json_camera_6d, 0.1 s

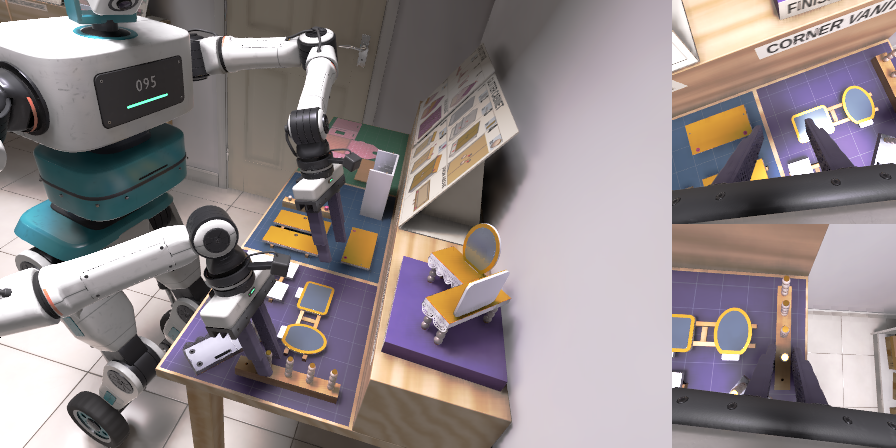R -114 231 666, 22 85 47, -32 52 -79, 26. L -7 47 833, 17 87 47, -42 49 -76, 67. Base. Camera 1441, 15 -80 -59
{"right": {"position": [-0.114, 0.231, 0.666], "rotation": [0.921, -0.025, -0.389, -0.319, 0.522, -0.791], "gripper": 0.026}, "left": {"position": [-0.007, 0.047, 0.833], "rotation": [0.893, 0.064, -0.446, -0.418, 0.491, -0.764], "gripper": 0.067}, "base": [0.000, 0.000, 0.000]}

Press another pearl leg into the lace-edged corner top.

{"right": {"position": [-0.114, 0.231, 0.666], "rotation": [0.921, -0.026, -0.388, -0.319, 0.522, -0.791], "gripper": 0.000}, "left": {"position": [-0.007, 0.047, 0.833], "rotation": [0.893, 0.064, -0.446, -0.418, 0.491, -0.764], "gripper": 0.067}, "base": [0.000, 0.000, 0.000]}
